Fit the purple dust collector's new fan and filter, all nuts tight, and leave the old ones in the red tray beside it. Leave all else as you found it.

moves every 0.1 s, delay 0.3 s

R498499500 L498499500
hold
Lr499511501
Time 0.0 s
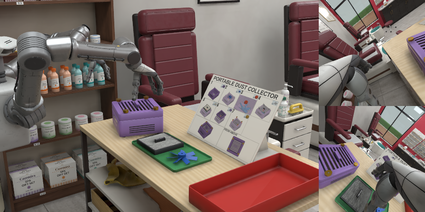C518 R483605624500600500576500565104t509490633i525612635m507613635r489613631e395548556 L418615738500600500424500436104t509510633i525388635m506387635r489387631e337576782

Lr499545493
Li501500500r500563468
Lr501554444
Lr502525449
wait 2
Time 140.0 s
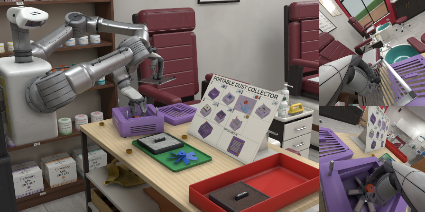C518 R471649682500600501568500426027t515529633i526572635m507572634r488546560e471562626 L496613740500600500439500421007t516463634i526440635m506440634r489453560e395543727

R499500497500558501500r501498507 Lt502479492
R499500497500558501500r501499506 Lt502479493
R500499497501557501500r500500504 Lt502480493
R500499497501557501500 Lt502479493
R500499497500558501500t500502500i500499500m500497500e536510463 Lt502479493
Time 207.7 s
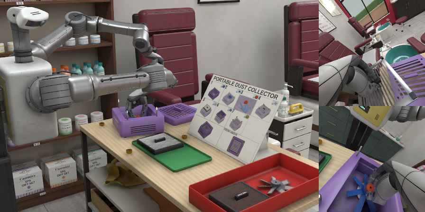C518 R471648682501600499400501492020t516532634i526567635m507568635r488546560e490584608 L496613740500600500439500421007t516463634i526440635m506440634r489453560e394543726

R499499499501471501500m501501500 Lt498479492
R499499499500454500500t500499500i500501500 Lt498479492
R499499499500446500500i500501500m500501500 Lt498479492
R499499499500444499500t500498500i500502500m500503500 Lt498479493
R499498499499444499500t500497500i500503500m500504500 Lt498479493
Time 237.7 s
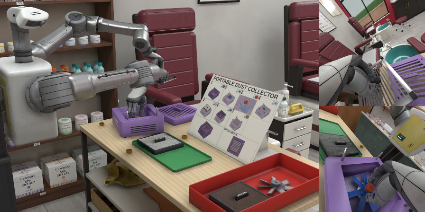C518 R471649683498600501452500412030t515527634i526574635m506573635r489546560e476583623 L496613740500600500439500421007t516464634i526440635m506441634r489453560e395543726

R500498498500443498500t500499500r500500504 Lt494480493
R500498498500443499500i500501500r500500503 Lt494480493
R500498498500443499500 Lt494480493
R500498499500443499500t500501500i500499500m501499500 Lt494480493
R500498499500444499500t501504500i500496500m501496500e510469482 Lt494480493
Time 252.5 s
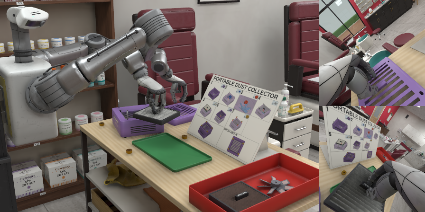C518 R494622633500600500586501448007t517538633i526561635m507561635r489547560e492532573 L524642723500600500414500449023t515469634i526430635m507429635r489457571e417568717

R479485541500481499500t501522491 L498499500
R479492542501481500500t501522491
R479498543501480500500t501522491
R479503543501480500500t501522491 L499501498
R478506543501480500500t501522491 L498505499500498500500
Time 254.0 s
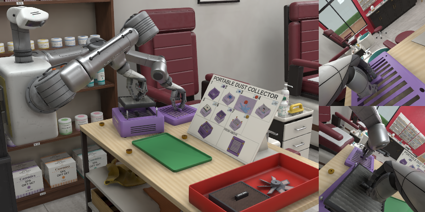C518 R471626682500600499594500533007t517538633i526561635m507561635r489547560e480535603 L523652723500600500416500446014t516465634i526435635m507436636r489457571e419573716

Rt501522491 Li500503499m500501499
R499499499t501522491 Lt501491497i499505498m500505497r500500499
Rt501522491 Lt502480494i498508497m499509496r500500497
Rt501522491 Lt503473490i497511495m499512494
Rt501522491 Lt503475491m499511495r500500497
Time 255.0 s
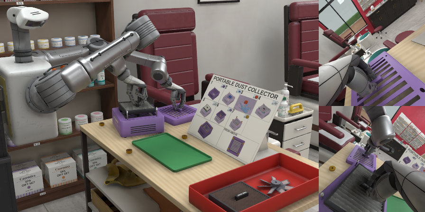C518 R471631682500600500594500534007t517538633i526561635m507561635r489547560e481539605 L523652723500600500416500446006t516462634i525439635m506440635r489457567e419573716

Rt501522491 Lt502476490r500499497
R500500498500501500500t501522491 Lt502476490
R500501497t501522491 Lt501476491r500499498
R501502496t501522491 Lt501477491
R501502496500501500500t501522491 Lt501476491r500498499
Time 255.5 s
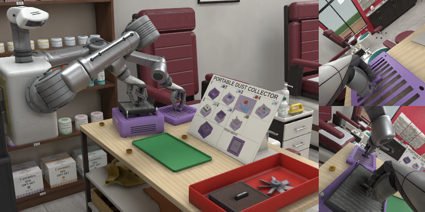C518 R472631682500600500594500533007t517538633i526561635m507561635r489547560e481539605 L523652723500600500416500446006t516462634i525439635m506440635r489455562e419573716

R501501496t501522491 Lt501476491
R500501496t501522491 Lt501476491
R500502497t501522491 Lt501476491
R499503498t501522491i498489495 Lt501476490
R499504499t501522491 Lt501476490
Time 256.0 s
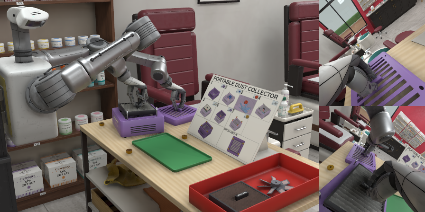C518 R472633681500600500595500532007t517538633i526561635m507561635r489547560e482540605 L523652723500600500416500446006t516462634i525439635m506440635r489453560e419573716

R499504499t501522492 Lt500476491
R500504499t501522492i497489496 Lt500476491
R500504499t501522492 Lt500476491
Rt501522491 Lt500476491
R499500498t501522491 Lt500476491
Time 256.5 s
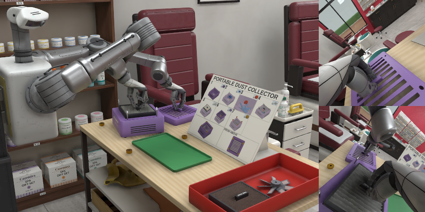C518 R472635681500600500595500532007t517538633i526561635m507561635r489547560e482541605 L523652723500600500416500446006t516462634i525439635m506440635r489453560e419573716

R499499498t501522491 Lt500476490
Rt501522492 Lt500476490
R500499499t501522491 Lt499476491m500511495
Rt501522491 Lt499476491
Rt501522491 Lt499476491
Rt501522491 Lt499476490
Rt500511496i499494498m499494497 L499496499t499476490
Rt500500501i500499500m500499500 L499490498t499476490
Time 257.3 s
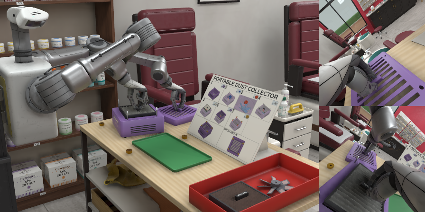C518 R472636681500600500595500532007t517538633i525561635m507561635r489547560e482542605 L523652723500600500416500446006t516462634i525439635m506440635r489453560e419573716

R499498498t500499500i500501500m500501500 L499480498500501500500t499476490
R499497498i500501500 L498469498500503500500t498477491m500512494
R499495499t500500499i500501500m500501500 L496459497500504500500t498477491
R499490499i500501500m500501500 L495452496500504500500t498477491
R499485497500501500500t500498500i500503500m500503500 L493448494500505500500t498477491
R499483495t499494500i500507500m500509500r500498503 L489447492500505500500t498477491
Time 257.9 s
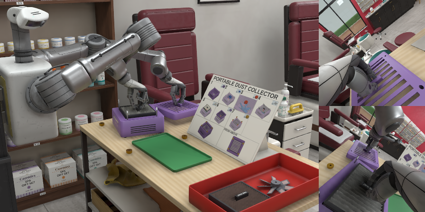C518 R472636681500600500595500532011t516536634i526563635m507562635r489547560e482541605 L523643723500600500415500448006t516462634i525439635m506440635r489453560e417569717

R499482489500503500500t499492500i500510500m500510500r500497507 L485450490500505500500t498477491
R499483478500505500500t499494500r500497507 L481456488500505501500t498477491
R498484466500507500500r500499506 L478465485500504501500t498477491
R498484455500509500500r500500504 L475474483499504501500t498477491
R498486448500510500500r500500503 L471483481499504501500t498477491
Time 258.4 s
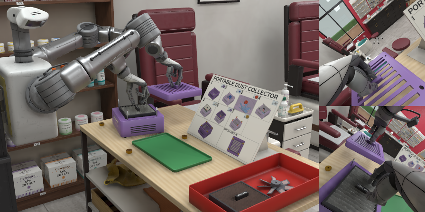C518 R472628678500600500596500529025t515530634i526571635m507571635r489544565e482537602 L517617720501600501410501456006t516462634i525439635m507440635r489453560e409555721

R497488445499510500500 L467491479500504501500t497477491
R497490444499510500500r500500501 L462500477500504500500t497477491i499512496e476487509
R497491444499510500500 L458507474499504501500t497477491
R497492444499511501500e504488467 L456511473499505501500t497477491
R497493444499511501500 L456513473500505501500t497477491i497511496
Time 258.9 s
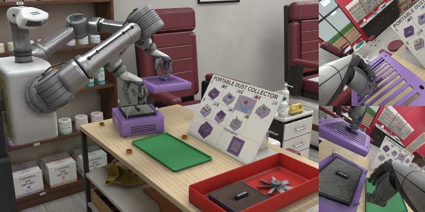C518 R471621653500600501599500513030t515528634i526573635m507573635r489543571e485528588 L502607711501600501407501462006t516462634i525439635m507440635r489453560e397545726

R497494448498510500500 L458512474500505501500t497477491
R498495453498509500500 L463511477499504501500t497477491
R498496464499507500500 L471509482499503501500t497477491
R499497476499505500500 L481506488499502502500t497477491
R499498487 L489503494t497477491
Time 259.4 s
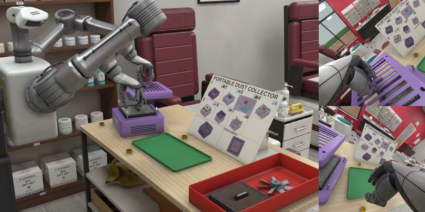C518 R469617625500600501600500495030t515528634i526573635m507573635r489544571e487522569 L480613698502600501404502471006t516462634i526439636m507440635r489453560e382540731

R499499494 L495501497500501501500t497477491
Lt497477491
Lt497477491
Lt497477491
L499498496t497477491
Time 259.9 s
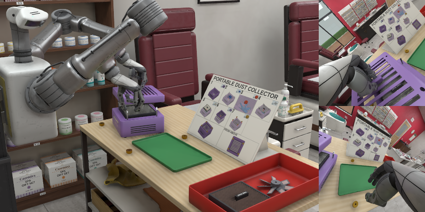C518 R468616616500600501599500489030t515528634i526573635m507573635r489544571e487521561 L473616694500600500404501473006t516462634i526439636m507440635r489453560e378540733

L499498491t497477491e506497496
L499499483t497477491e510495494
L499499475t497477491e515495492
L499498474t497477491e515495492
L499498480t497477491
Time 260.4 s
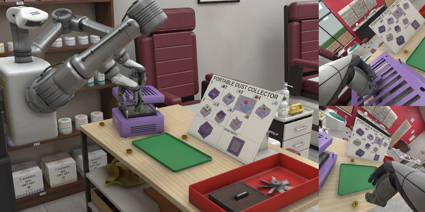C518 R468616616500600500599500489030t515528634i526573635m507573635r489544571e487521562 L473616692500600500404500473006t516462634i526439636m507440635r489453560e379539732

L499498488t497477491
Lt497477491
Lt497477491
Lt497477491
Lt497477491
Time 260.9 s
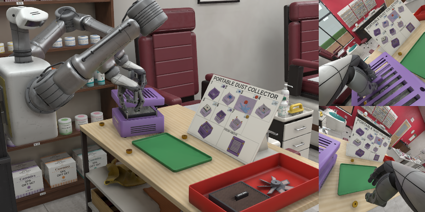C518 R468616616500600500599500489030t515528634i526573635m507573635r489544571e487521562 L472616682500600501404500473006t516462634i526439636m507440635r489453560e384537729

Lt497477491
Lt497477491
L499499499t497477490
Lt497477490
Lt496477491
Lt496477491
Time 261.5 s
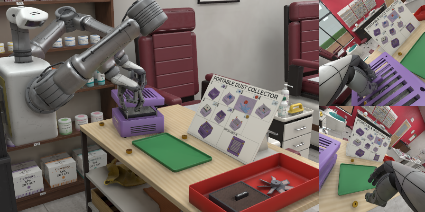C518 R468616616500600500599500489030t515528634i526573635m507573635r489544571e487521562 L472616682500600500404500473006t516462634i526439636m507440635r489453560e384537728

Lt496477491
L499499500t496477491
L499501500t496477491m499513493
L499502500500501500500t496477491
L499503499t496477491
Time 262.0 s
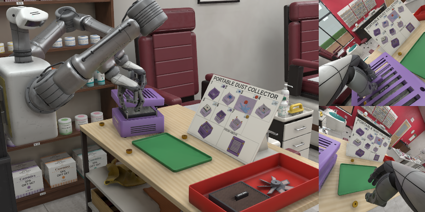C518 R468616616500600500599500489030t515528634i526573635m507573635r489544571e487521562 L472616682500600500404500473006t516462633i526439636m507440635r489453560e384537728

L499503499t496477491
L499503499t496477491
L499503500t496477491
L499503500t496477491
L499504499t496477491
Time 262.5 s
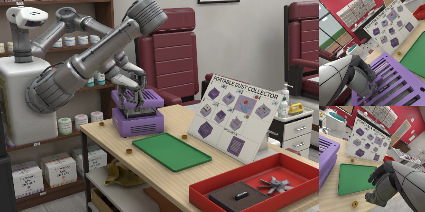C518 R468616616500600500599500489030t515528634i526573635m507573635r489544571e487521562 L472618682500600500403500474006t516462633i526439636m507440635r489453560e385538729

L499504499t496477491
L499504499t496477491
L499503499t496477491
L499504499t496477491
L499504499t496477491
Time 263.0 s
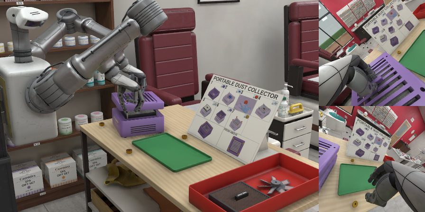C518 R468616616500600500599500489030t515528634i526573635m507573635r489544571e487521562 L472621683500600500403500474006t516462633i526439636m507440635r489453560e386539729

L499504499t496477491
L499504499t496477491
L499504499t496477491
L499504499t496477491
L500504499t496477491
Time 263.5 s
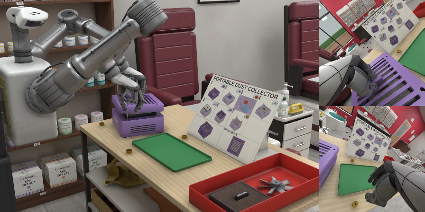C518 R468616616500600500599500489030t515528634i526573635m507573635r489544571e487521562 L472624683500600500403500474006t516462633i526439636m507440635r489453560e387540729

L500504499t496477491
L499504499t496477491
L499504499t496477491
L499504499t496477491
L499504499t496477491
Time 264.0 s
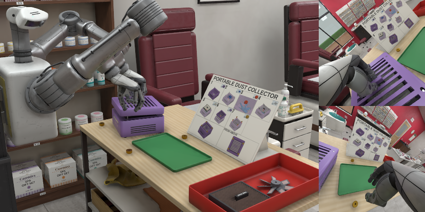C518 R468616616500600500599500489030t515528634i526573635m507573635r489544571e487521562 L472627683500600500403500474006t516463634i526440636m507441635r489453560e388542730

L499504499t496477491
L499504499t496477491
L499503500t496477491
L500503500t496477491
L500503499t496477491i498510496
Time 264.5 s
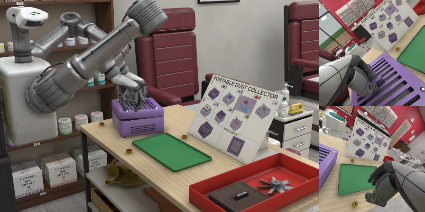C518 R468616616500600500599500489030t515528634i526573635m507573635r489544571e487521562 L472630682500600500403500474006t516463634i526440636m507440635r489453560e389544730

L499499499t496476491m499511494
Lt496476491
L500499499t496476491
Lt496476490
Lt496476490
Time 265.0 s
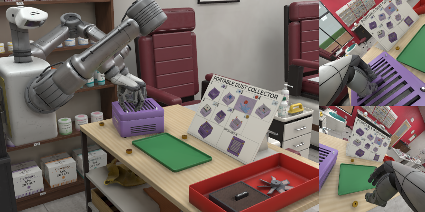C518 R468616616500600500599500489030t515528634i526573635m507573635r489544571e487521562 L472631683500600500403500474006t516463634i526440635m507441635r489453560e389544730

Lt496476490
Rt500498501i500502500m499502500 Lt497479493i498508497m498510495
R499504498500502500500 Lt498491498i499503499m499504498
R499510497500504500500m500502500 Lt500501500i500499500m501500500
R498521496500508500500 L499498499m501499500
R497532494500512500500 L499497500i500499500
R496542493500516500500 L499494500t500500499i500499500m500499500
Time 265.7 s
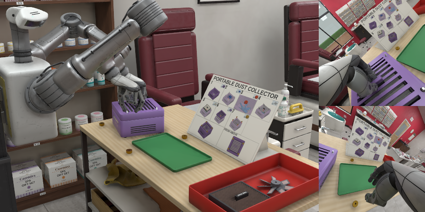C518 R468617615500600500599500487033t514526634i526575635m506575635r489544571e487521562 L472631683500600500403500474008t516464634i526440636m507441635r489453560e389544730

R496548492500518500500e510535538 L499489499
R496547491500517500500 L499486500t499504500i500496500m500495500
R497541492500515500500 L499486502t499507501i500490500m500490500r500502505
R497530494500512500500 L498489510500498500500t498510501i500488500m499487500r500503507
R498519496500508500500 L497493519500496500500i500490500m499490500r500503507
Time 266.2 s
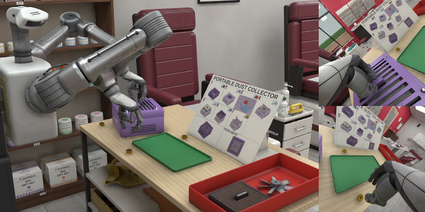C518 R467638612500600500592500461034t514526635i526575635m507575635r489544571e492534577 L472628683500600500403500474011t516466633i526438636m508439635r489453560e388543730

R499509498 L495497531500495500500t499503500r500501506
L494500541500494500500
L493504548500493500500t500499500r500500503
L493509549500492500500e480509510
L494515546500492500500e486510508
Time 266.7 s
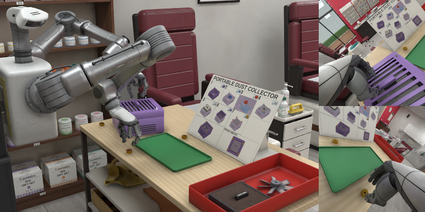C518 R466650610500600500585500448034t514526635i526575635m507575635r489544571e495547586 L471624693500600500405500469034t514475634i526425636m507425635r489457569e382542732

L495520539500492500500
L495527531501493500500
L496531524501494500500
L497532516500494500500
L498532509500494499500
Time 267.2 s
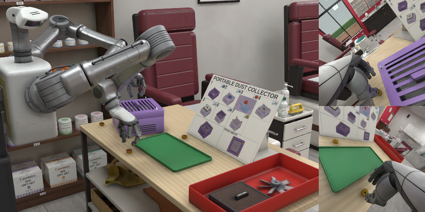C518 R466650611500600500585500448034t514526635i526575635m507575635r489544571e495547586 L469632717500600499410499456034t514475634i526424636m507425635r489457571e372547738

L499526504501496499500
L500518500501497500500
L500509499
hold
hold
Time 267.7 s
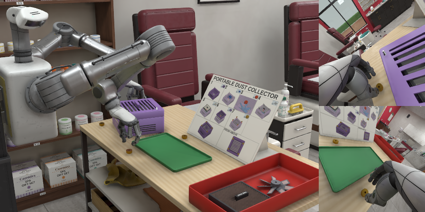C518 R466650611500600500585500448034t514526635i526575635m507575635r489544571e495547586 L468648724500600499415500448034t514475634i526424636m507425635r489457571e374556740

R498504499 L498503499
R498509498 L498508501
R498516498 L499516501e507508500
R498521499 L499521501e508509500
R498518499 L499517500
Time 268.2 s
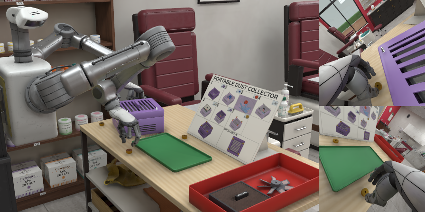C518 R466651610500600500585500448034t514526635i526575635m507575635r489544571e495547586 L468651725500600500415500447034t514475634i526424636m507425635r489457571e375558740

R499511498t501504500i500499500m500498500 L499510499t500498500i500502500m500501500
R499505498t501507500i500495500m500494500 L499505498t501494500i500506500m500505500
R500502499i500492500m500491500 Lt501491500i500506500m500508500
R500500499t501505500m500494500 Lt501495500i500506500m500504500
Rt501505500i500495500m500495500 L500499499t501496500i500506500m500505500
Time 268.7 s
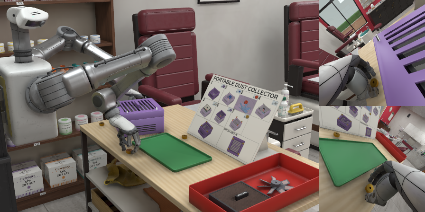C518 R465660610500600500585500448031t515528635i526575635m507575635r489544571e496555590 L468659725500600500415500447032t515474634i526425636m507425635r489457571e378562740

Rt500503499i500499500m500498499 Lt500498499i500502499m500501499
Rt501508498i499498499m499495498r500500499 Lt501492498i499503499m500503499r500500498
R500499499t501511496i499496498m499494497r500500497 Lt501487496i499504498m500505498r500500497
R500494499500499500500t501510497 L499494499500499500500t501486496i499505498m499506498r500500497
R499487499500497500500t501511497i500495499m500493498r500500497 L499490499500497500500t501487496i499507498m499508497r500500497
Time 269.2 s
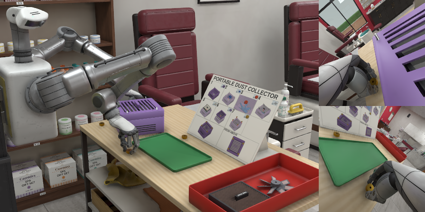C518 R465660610500600500585500448020t515532635i526568636m507568636r489544571e496555591 L468660725500600500415500447020t515468634i526433635m507431635r489457571e378562740

R499481499500492499500t501510498r500500497 L500486498501493499500t501488496r500500497
R499476499500488499500t500510498r500500497 L500485498501489500500t500488496r500500497
R499470500500485500500t501511497m500493497r500500497e494468486 L500482498500485500500t500488497r500500497
R499466502500482500500t501513496i499495499r500501497e493464481 L500479498500483500500t500488497r500499497
R499464504500481500500t501515496m500492497r500501497e493464476 L500478497500482500500t500487497r500499497
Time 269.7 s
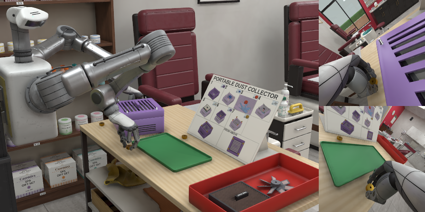C518 R465654610501600500589500455018t516533634i526567635m507568636r489544566e495551589 L468656725501600500420501441017t516466634i526433635m506432635r490457566e377561740

R499464505500481500500t501515495i499494498r500501497e492466472 L501478497500481501500t500487497i499505499m500506498
R499465507500481500500t501515496e492469470 L502478497501481501500t500487496r500499498
R499466510500480500500t501514496m499491496r500501498e492472469 L502478496501481500500t500487496
R498467514500480500500t501514496e493476470 L502478496500481500500t500487496i499506498m500507497r499499499
R498469517500481500500t500512497i499495499m499492497r500502499e494481473 L502478496500481501500t500488496r499498499
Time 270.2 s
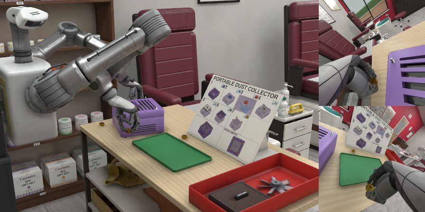C518 R465636613500600500599500487018t516534634i526567635m507568636r489545562e491533579 L468646725500600500443500418017t516466634i526433635m506432635r489456562e381556737

R497473522501481500500t500511497i499496499m500493497e495486478 L503479495500481501500t500488496
R497477527501481500500t500512497e497491485 L504479494501481500500t500488496
R497484530500480500500t501514496i499495498m500492497e499497493 L505480493501481500500t500487496i499505498
R497489533500480500500t501515496i499494498e502502500 L505480491500482501500t499487496
R496496535501481501500t501515496e504506506 L507482489500482501500t499487496
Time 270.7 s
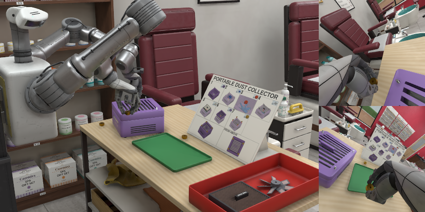C518 R464620623501600500597499523018t516533634i526567635m507568636r489547560e486520565 L469634723501600500475500403017t516466634i526434635m507432635r489453560e389551733

R496501535501481501500t501515496 L508484488500481500500t499487497
R496505535501480500500t501515496 L510487486500481500500t499487497
R496508533501481500500t501515496 L511490485500481501500t499487497
R497511529501483500500t501515496 L512493483500482501500t499487496
R498511524501485501500t501514495 L512494483500482500500t499487496
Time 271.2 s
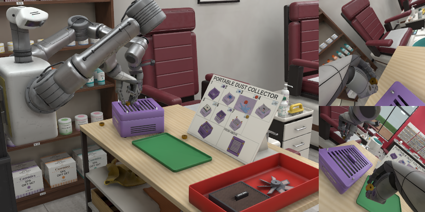C518 R463617641500600499583500556018t516533634i526567635m507568636r489547560e486521567 L473625718501600500509500400017t516466634i525433635m507432635r488453560e399547726

R498510516501489501500t501514495 L510495485501484500500t499487496e524501480
R498508508501494500500t500514495 L508497487501487500500t499487496e520497480
R498504502501497500500t500514496 L505498491500491500500t499487496e514499486
Rt500510498i499497499m499493497 L502500495500494500500t499487496
Rt500510498 Lt498487496
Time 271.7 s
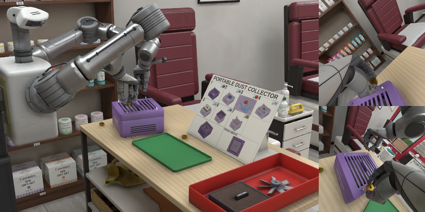C518 R463622654500600499565500576018t516533634i526567635m507568636r489547560e489527573 L479622710500600500541500409017t516466634i525433635m507432635r488453560e411548716

Rt500510497 Lt498487496
Rt500511497m500494498 Lt498487496
Rt500511497 Lt498487496
R499500499t500510498i499496499 Lt498487496
R499501499t500510497 L500501500t498487496
